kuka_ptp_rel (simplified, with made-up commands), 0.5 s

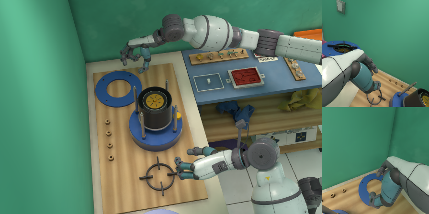R joints 71 49 -22 81 45 -65 56, 914 -505 990, 32 39 -87, 79 -62 1, 38, tips 22 18 144, 22 98 146, 9 55 93. L joints 76 28 -49 124 13 -92 116, 745 -11 1079, 49 -59 -64, -77 -64 1, 29, tips 22 -33 153, 30 -83 155, 6 -83 155. Torso joints 443. Base. Camera 852 490 2049, -3 -59 -81, -100 7 -1

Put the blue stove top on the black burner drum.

R: PTP_REL {A1 -3.60, A2 -1.50, A3 -1.06, A4 -2.14, A5 -1.79, A6 5.54, A7 0.37}
R: GRIP(38.0)
L: GRIP(29.0)
